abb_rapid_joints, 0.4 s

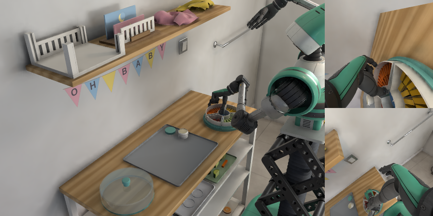R joints 29 107 15 118 -66 74 -76, 403 -270 494, 33 73 -60, 66 -63 -41, 96, tips 15 -12 123, 21 106 124, 4 106 125, -13 107 122, -28 104 102. L joints 42 -1 -64 86 -16 -102 34, 484 -20 51, 9 56 -82, -99 15 -1, 44, tips 14 -6 124, 15 -85 125, 6 -45 63, -10 -43 56, -22 -42 51. Torso joints 315. Base. Camera -252 1417 1007, 53 -68 -51, -80 -59 -4
T_ROB_R: MoveAbsJ [28.8,107.5,15.1,118.4,-66.0,73.9,-75.8], vmax, fine, tool0;
T_ROB_R: g_MoveTo 96.0;
T_ROB_R: Set_thumb [15.0,-12.1,123.1];
T_ROB_R: Set_index [21.1,105.6,124.2];
T_ROB_R: Set_middle [4.0,106.3,125.3];
T_ROB_R: Set_ring [-12.5,106.7,121.6];
T_ROB_R: Set_little [-28.1,104.4,102.2];
T_ROB_L: MoveAbsJ [42.3,-0.7,-63.8,85.5,-15.5,-102.2,34.3], vmax, fine, tool0;
T_ROB_L: g_MoveTo 44.1;
T_ROB_L: Set_thumb [14.4,-5.9,124.4];
T_ROB_L: Set_index [14.6,-85.3,125.3];
T_ROB_L: Set_middle [6.1,-44.9,62.6];
T_ROB_L: Set_ring [-10.1,-43.2,55.9];
T_ROB_L: Set_little [-21.9,-41.8,51.1];
Set_torso [315.3];
Set_base [0.0,0.0,0.0];

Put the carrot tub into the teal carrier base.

T_ROB_R: MoveAbsJ [28.7,107.5,15.1,118.4,-66.0,73.9,-75.8], vmax, fine, tool0;
T_ROB_R: Set_thumb [14.9,-12.0,123.1];
T_ROB_L: MoveAbsJ [42.1,-0.8,-63.8,85.1,-15.6,-101.7,34.5], vmax, fine, tool0;
T_ROB_L: g_MoveTo 45.9;
T_ROB_L: Set_thumb [13.8,-4.4,124.4];
T_ROB_L: Set_index [14.7,-86.9,125.4];
T_ROB_L: Set_middle [6.1,-44.9,62.5];
T_ROB_L: Set_ring [-10.2,-43.5,55.7];
T_ROB_L: Set_little [-21.5,-41.8,51.2];
Set_base [0.2,0.0,0.0];
